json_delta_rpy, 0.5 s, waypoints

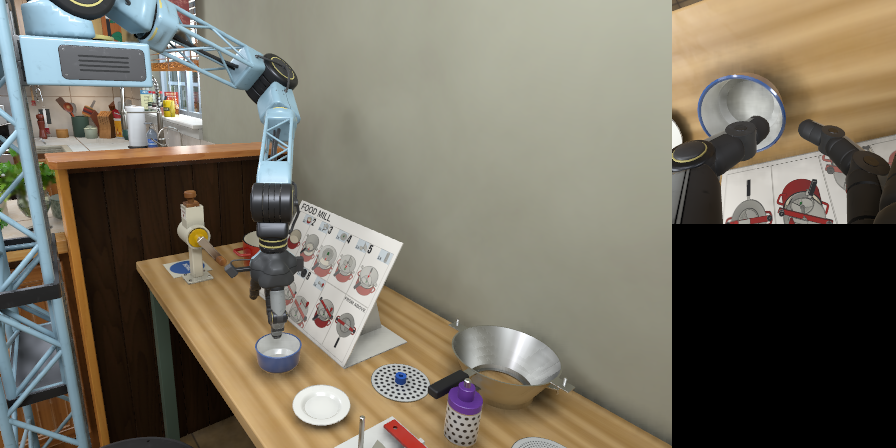R 357 -268 78, 0 0 -100, 26 96 0, 29, tips 0 -27 175, 30 123 158, 0 25 178, -30 125 157. Camera -10 -1066 592, 52 80 -30, 84 -54 3

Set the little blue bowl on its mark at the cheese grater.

{"arm": {"position": {"x": 0.2, "y": 0.0, "z": -28.5}, "rotation": {"roll": -0.1, "pitch": -0.1, "yaw": 0.0}, "grip": 0.10, "thumb": {"thumb_x": 0.0, "thumb_y": 7.3, "thumb_z": 0.0}, "index": {"index_x": 0.0, "index_y": 1.6, "index_z": -0.9}, "middle": {"middle_x": 0.0, "middle_y": -7.5, "middle_z": 0.0}, "ring": {"ring_x": 0.0, "ring_y": 0.0, "ring_z": 0.1}}}
